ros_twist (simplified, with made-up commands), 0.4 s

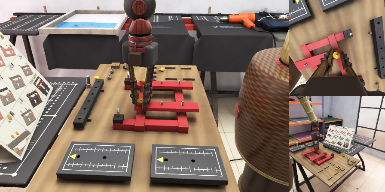R 516 111 89, 0 0 -100, 99 -14 0, 25. Camera 370 729 461, 18 -85 -50, -98 -21 -1

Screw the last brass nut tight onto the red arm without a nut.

twist: {linear: {x: 0.001, y: 0.000, z: 0.000}, angular: {x: 0.00, y: 0.02, z: -1.92}}
gripper: {position: 0.016}
